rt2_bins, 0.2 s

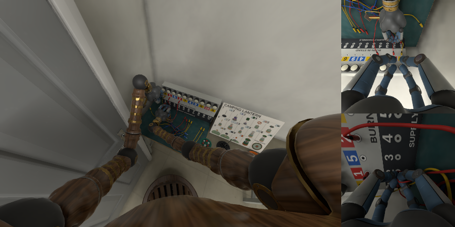R 810 -117 64, 80 -59 -12, 35 62 -71, 4, tips 0 -13 179, 9 0 173, 0 11 178, -11 0 173. L 735 -27 300, 40 -30 -87, -7 93 -35, 19, tips 0 19 179, 19 0 178, 0 -19 179, -19 0 178. Base. Head -10 54. Camera 108 -13 945, 57 -11 -81, -18 -98 0

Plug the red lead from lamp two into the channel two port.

0 132 124 127 128 128 128 255 128 128 128 128 128 128 128 128 128 128 128 128 128 128 128 128 128 128 231 128 128 128 128 128 128 128 128 128 128 128 128 128 128 128 128 128
